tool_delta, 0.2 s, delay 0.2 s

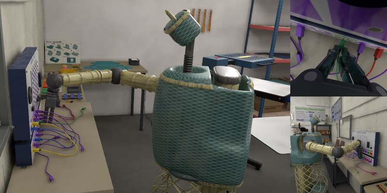R -514 638 1510, -18 98 -5, -25 0 97, 12. Base. Camera 694, 2 30 95, 100 -5 0

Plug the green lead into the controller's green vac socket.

R509500502500501500488 B500500500
